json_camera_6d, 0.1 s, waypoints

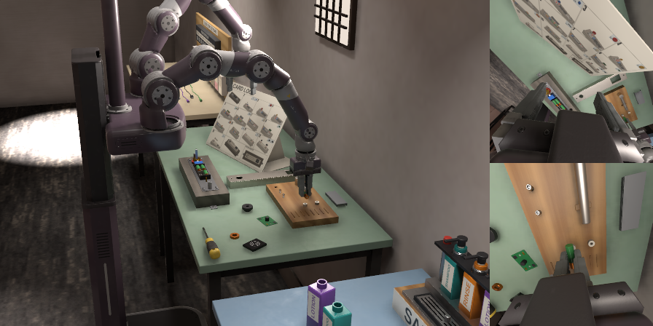R 203 98 2049, 2 93 37, 97 -11 22, 13. L -14 -287 2371, 0 93 37, 88 18 -44, 94. Base. Camera 938, 0 -93 -38
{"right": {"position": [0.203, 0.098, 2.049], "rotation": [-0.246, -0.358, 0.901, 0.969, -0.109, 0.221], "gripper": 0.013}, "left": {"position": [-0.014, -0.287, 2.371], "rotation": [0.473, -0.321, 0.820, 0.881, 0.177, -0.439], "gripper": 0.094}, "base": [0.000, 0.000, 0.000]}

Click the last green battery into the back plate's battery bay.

{"right": {"position": [0.119, 0.070, 2.093], "rotation": [-0.254, -0.365, 0.896, 0.967, -0.102, 0.233], "gripper": 0.000}, "left": {"position": [-0.013, -0.287, 2.371], "rotation": [0.478, -0.322, 0.817, 0.878, 0.176, -0.444], "gripper": 0.094}, "base": [0.000, 0.000, 0.000]}
